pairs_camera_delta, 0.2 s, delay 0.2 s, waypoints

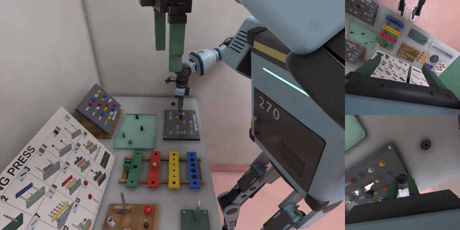R 46 -56 1068, -2 81 58, 27 -55 79, 24. L -11 -117 351, -3 81 58, 25 57 -78, 110. Base. Camera 632, 2 -81 -58

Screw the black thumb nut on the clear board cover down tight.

R: position x=-1 y=-1 z=+0 rotation rx=-0.7 ry=+42.2 rz=+30.0 grip=-24 | L: position x=+0 y=+0 z=-1 rotation rx=+0.1 ry=+0.1 rz=-0.1 | base forward=+0 left=+0 turn_left=+0.0
